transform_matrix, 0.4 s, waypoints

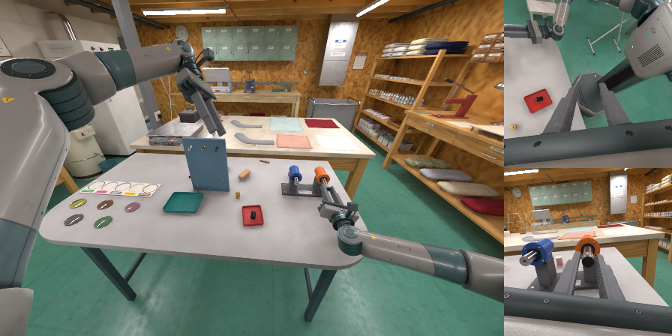R 766 -256 114, 100 1 0, 1 -97 -23, 30. L 608 167 422, -50 -50 -70, -86 20 47, 44. Base. Camera 146 10 586, 84 10 -53, 11 -99 0
right matrix: 0.001 0.013 1.000 0.766 -0.232 -0.973 0.013 -0.256 0.973 -0.232 0.002 0.114; gripper: 0.030
left matrix: 0.092 -0.860 -0.502 0.608 -0.841 0.203 -0.501 0.167 0.533 0.468 -0.705 0.422; gripper: 0.044
base: 0.000 0.000 0.000

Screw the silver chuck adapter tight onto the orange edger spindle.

right matrix: -0.012 0.002 1.000 0.767 0.727 -0.687 0.010 -0.255 0.687 0.727 0.007 0.115
